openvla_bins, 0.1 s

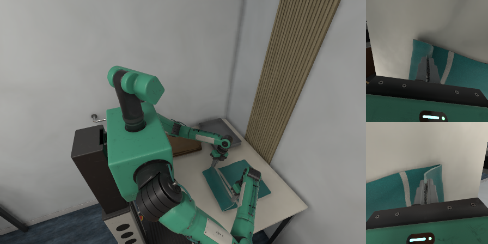R 299 451 1032, -31 82 48, -89 -6 -46, 4. L 213 296 1228, -31 82 48, 88 6 47, 3. Base. Camera 1080, -2 -79 -62

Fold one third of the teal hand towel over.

135 131 133 127 126 131 0 135 131 133 127 125 131 0 128 128 128
